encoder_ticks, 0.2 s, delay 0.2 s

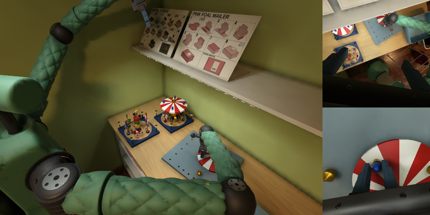R joints 90 56 -110 96 -92 70 -66, 793 -397 60, 0 1 -100, 96 29 1, 23. L joints 131 22 -87 74 127 -95 18, 739 -30 831, 12 -33 -94, -71 -69 15, 110. Torso joints 725. Base. Camera 88 -685 968, 60 55 -58, 66 -75 -4
3075,2688,800,3145,996,2844,1292,23,3538,2301,1058,2893,3491,963,2249,110,725,0,0,2048

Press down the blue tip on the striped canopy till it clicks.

3088,2694,809,3153,1002,2863,1291,23,3538,2301,1058,2892,3491,963,2249,110,725,0,0,2048
